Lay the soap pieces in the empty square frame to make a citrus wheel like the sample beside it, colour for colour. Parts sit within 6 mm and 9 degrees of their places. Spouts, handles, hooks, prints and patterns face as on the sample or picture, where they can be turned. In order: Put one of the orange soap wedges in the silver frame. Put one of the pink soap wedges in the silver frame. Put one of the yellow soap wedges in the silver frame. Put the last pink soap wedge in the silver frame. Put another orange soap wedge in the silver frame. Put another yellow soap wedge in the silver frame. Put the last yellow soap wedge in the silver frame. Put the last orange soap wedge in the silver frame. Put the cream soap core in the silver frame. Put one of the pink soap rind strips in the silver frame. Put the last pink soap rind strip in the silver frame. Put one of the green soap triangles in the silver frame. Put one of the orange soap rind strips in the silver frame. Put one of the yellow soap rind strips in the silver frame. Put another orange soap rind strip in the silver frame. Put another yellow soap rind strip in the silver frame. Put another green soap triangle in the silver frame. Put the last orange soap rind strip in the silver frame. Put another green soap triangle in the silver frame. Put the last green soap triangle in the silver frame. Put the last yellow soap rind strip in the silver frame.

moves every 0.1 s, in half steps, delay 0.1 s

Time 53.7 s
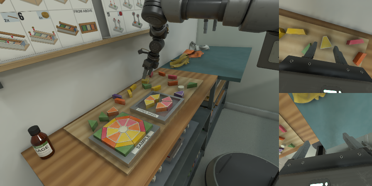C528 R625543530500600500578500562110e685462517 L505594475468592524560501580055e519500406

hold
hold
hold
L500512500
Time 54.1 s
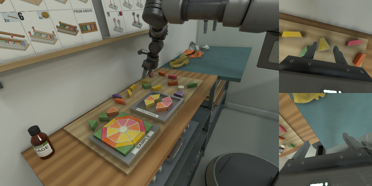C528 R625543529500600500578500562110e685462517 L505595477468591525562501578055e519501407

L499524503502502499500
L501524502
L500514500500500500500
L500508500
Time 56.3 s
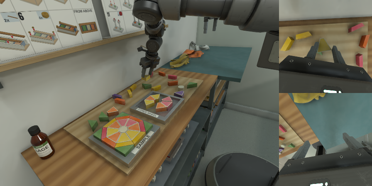C528 R625543530500600500578500562110e685462517 L506588463478591534585500552046e510496385

L506500398499570498500e476524357
L504500399499568498500
L503500397499570498500
L506500398500570500500
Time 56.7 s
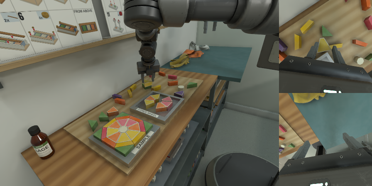C528 R625543530500600500578500562110e685462517 L507588441498592540600500505046e505500356

L505500396500570500500e509520410
L504500399499568498500
L503500397499568498500
L502498400500568500500e512512449
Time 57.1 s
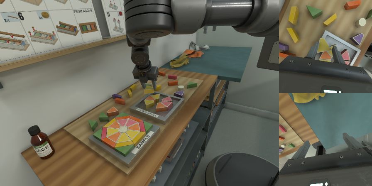C528 R625543529500600500578500562110e685463517 L508589419518591537590500456046e506503337

L502500404500564500500
L503500415497558499500
L502504434497546499500
L501508454498532501500
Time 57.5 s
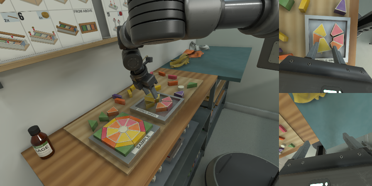C528 R625543529500600500578500562110e685462517 L509588399532591525561501421046e509504327

L500512478
L501510493498504501500
L500506500
L500504500
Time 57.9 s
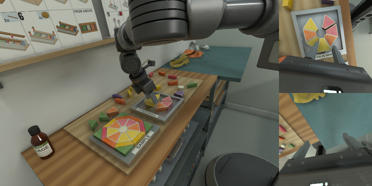C528 R625543529500600500578500562110e685462517 L509590393535591520549500413046e509505326

hold
hold
hold
L500506500
L501514502502500499500
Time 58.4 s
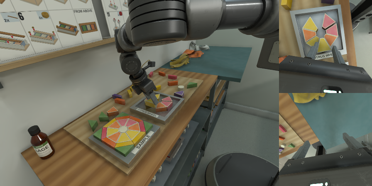C528 R625543529500600500578500562110e685462517 L509591393535591520549500413046e509505327

L501520502
L503520501
L503516501
L503510501
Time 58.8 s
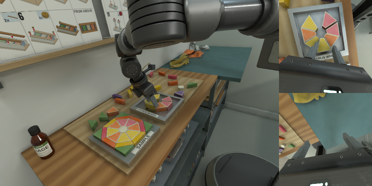C528 R625543529500600500578500562110e685462517 L509595394536591520549500413046e509506327

L503506501
L501504502
hold
hold
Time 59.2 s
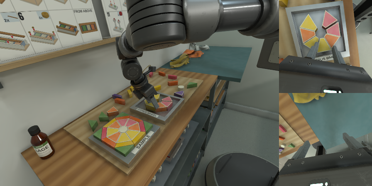C528 R625543529500600500578500562110e685462517 L510597394536591520549500413046e508507328

hold
L502498499500500500505
hold
hold
hold
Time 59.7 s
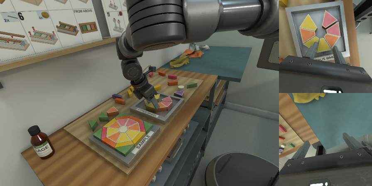C528 R625543529500600500578500562110e685462517 L510597394536591520549500413051e508507328

L500496500
L500488500
L485482501497504506500
L456480502492508520500
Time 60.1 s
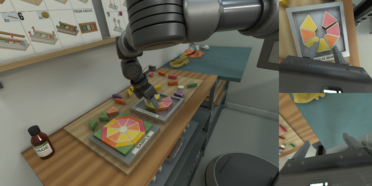C528 R625543529500600500578500562110e685462517 L510596394536591520549500413051e509507328

L422484506487512536504
L397492510482516548500e488464560
L384498511479520556500
L377500510477522559500
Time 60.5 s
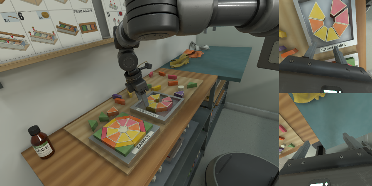C528 R625543529500600500578500562110e685462517 L495593395516598510541503409055e507502335

L382502507478520558500
L387506509481518555500e496484563
L409510507485516544500e499482559
L433508505488512533500e502480551
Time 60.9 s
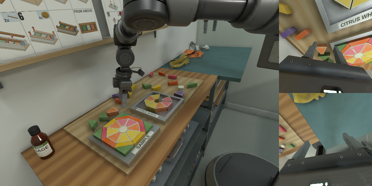C528 R625543530500600500578500562110e685462517 L473593396481598497528502404055e505498349

L459508503493506522500e501488538
L483508502498502510500
hold
hold
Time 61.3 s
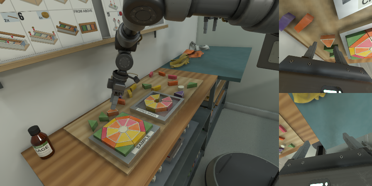C528 R625543530500600500578500562110e685462517 L461595397461592492521500402055e505495357

hold
hold
hold
L500512500
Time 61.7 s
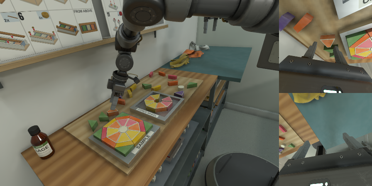C528 R625543529500600500578500562110e685462517 L461595397460591492520500402055e505495357

L499524498
L499524498
L500516500
L500508500
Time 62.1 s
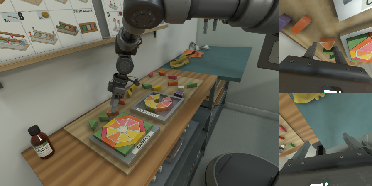C528 R625543529500600500578500562110e685462517 L461599397460591492521500402055e505497358

hold
hold
L500500500500500500488
hold
hold
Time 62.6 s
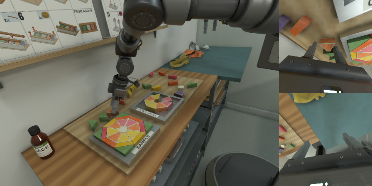C528 R625543529500600500578500562110e685462517 L461600397460591492520500402055e505498358

hold
hold
hold
L500488500
L500476500
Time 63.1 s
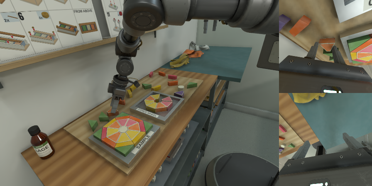C528 R625543529500600500578500562110e685462517 L461600397460591492520500402046e505498358

L502460499
L507452501
L526454507498496501500
L550468514498494501500e500498500
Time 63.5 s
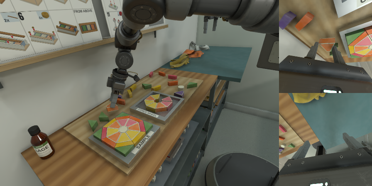C528 R625543529500600500578500562110e685462517 L461593397460591492520500402046e505494356

L575482524500490500500e497510508
L593494526500486500500
L601498529500486500500
L602500528499486498500e508482563
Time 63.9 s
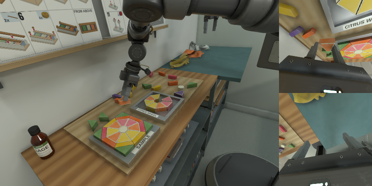C528 R625543529500600500578500562110e685462517 L478588402460591489528500404046e505494358

L603500530499486498500e512482575
L603500530499484498500e515486582
L601502529500484500500e518488583
L601500529500486500500e530474593
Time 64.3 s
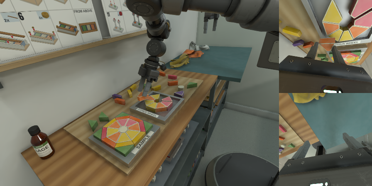C528 R625543529500600500578500562110e685462517 L499588409462591484538500408046e507491372

L594500525499488498500e536474592
L587500525499488498500e532486580
L568504519499490498500e530490566
L544508511500494500500e522496547
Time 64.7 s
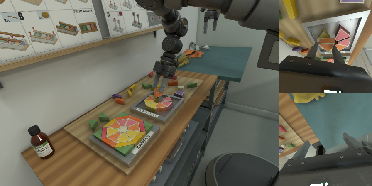C528 R625543530500600500578500562110e685462517 L518589414464591481546500411046e514487390

L521510505500496500500e510502524
L507510501e503506510
L500508500e499504503
L500504500
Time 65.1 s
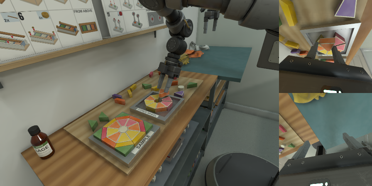C528 R625543529500600500578500562110e685462517 L522591415464591480549500413046e517487397

hold
hold
hold
hold
L501506502
